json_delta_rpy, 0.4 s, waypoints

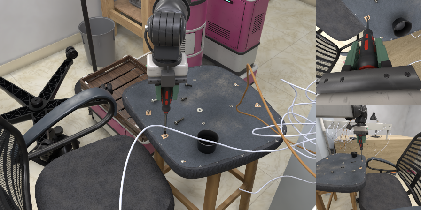R 571 559 831, 0 0 -100, -77 64 0, 30. Camera 1015 1031 1399, -48 -55 -69, -75 67 -1

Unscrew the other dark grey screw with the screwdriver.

{"arm": {"position": {"x": -0.1, "y": -0.6, "z": -6.9}, "rotation": {"roll": 0.1, "pitch": 0.0, "yaw": -0.2}, "grip": 0.00}}
